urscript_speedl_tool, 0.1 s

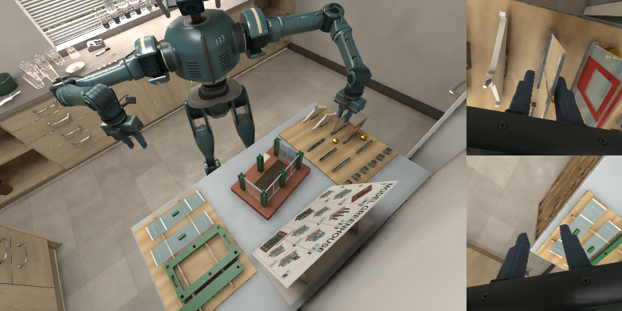R -417 548 471, 1 100 0, 100 -1 -9, 40. L 400 748 698, 0 100 0, 57 0 -82, 26. Base. Camera 1641, -11 81 58, 99 13 0

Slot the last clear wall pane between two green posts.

speedl(in_tool([0.000, 0.000, 0.000, 0.00, 0.00, 0.00]), a=5) # right
rq_move(161) # right
speedl(in_tool([0.001, -0.011, 0.022, 0.00, 0.00, 0.00]), a=5) # left
rq_move(254) # left
set_base([0.000, 0.000, 0.00])
